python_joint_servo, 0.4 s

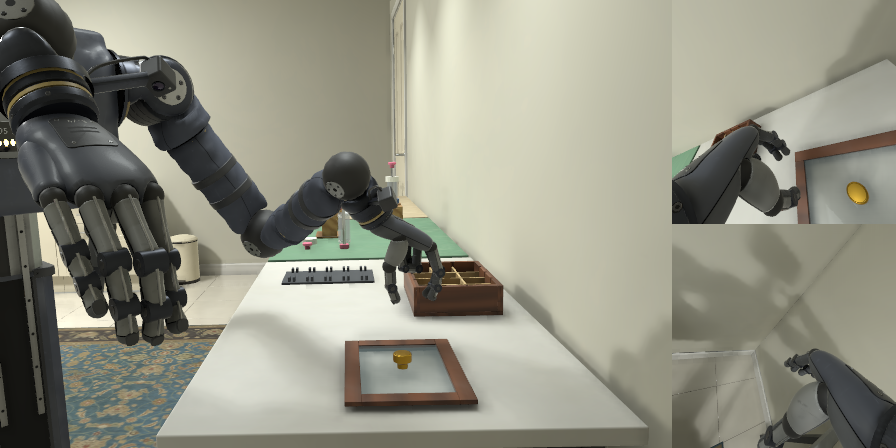R joints 78 32 -75 100 48 -84 65, 603 -97 243, 0 0 -100, 100 0 0, 96, tips 15 -12 123, 21 106 124, 4 106 125, -13 107 122, -28 104 102. L joints 6 34 1 115 0 -106 65, 450 446 103, -1 1 -100, -42 -91 -1, 46, tips 14 -16 124, 24 -77 125, 6 -77 125, -10 -40 66, -21 -39 59. Torso joints 717. Base. Camera 983 -268 354, -69 70 -15, 72 70 -3
right.servo_j([1.364, 0.557, -1.312, 1.745, 0.834, -1.467, 1.132])
right.gripper.move(0.096)
right.move_thumb(0.015, -0.012, 0.123)
right.move_index(0.021, 0.106, 0.124)
right.move_middle(0.004, 0.106, 0.125)
right.move_ring(-0.013, 0.107, 0.122)
right.move_little(-0.028, 0.104, 0.102)
left.servo_j([0.098, 0.600, 0.026, 2.005, 0.005, -1.843, 1.134])
left.gripper.move(0.046)
left.move_thumb(0.014, -0.016, 0.124)
left.move_index(0.024, -0.077, 0.125)
left.move_middle(0.006, -0.077, 0.125)
left.move_ring(-0.010, -0.040, 0.066)
left.move_little(-0.021, -0.039, 0.059)
torso.move(0.717)
base.move(0.000, 0.000, 0.000)

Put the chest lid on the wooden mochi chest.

right.servo_j([1.365, 0.556, -1.311, 1.746, 0.835, -1.469, 1.133])
left.servo_j([0.155, 0.552, -0.132, 1.989, 0.014, -1.741, 1.064])
left.gripper.move(0.045)
left.move_thumb(0.015, -0.016, 0.124)
left.move_ring(-0.010, -0.040, 0.065)
left.move_little(-0.021, -0.039, 0.058)
torso.move(0.716)
